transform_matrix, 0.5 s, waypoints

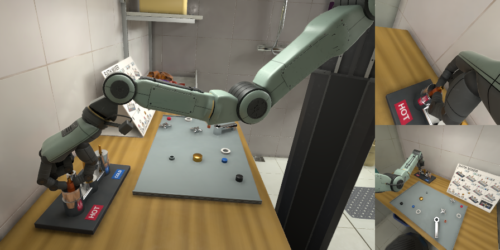R 762 -347 85, 6 -2 -100, 95 -29 6, 2, tips 23 40 127, 25 67 130, 8 54 76, -14 51 67. Base. Camera 896 143 456, -67 -62 -41, -69 72 5
matrix: 0.290 0.955 0.061 0.762 0.957 -0.289 -0.021 -0.347 -0.003 0.065 -0.998 0.085; gripper: 0.002; thumb: 0.023 0.040 0.127; index: 0.025 0.067 0.130; middle: 0.008 0.054 0.076; ring: -0.014 0.051 0.067
base: 0.000 0.000 0.000

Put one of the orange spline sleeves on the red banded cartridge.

matrix: 0.290 0.956 0.052 0.761 0.957 -0.289 -0.019 -0.347 -0.003 0.055 -0.998 0.085; gripper: 0.004; thumb: 0.023 0.038 0.128; index: 0.025 0.068 0.130
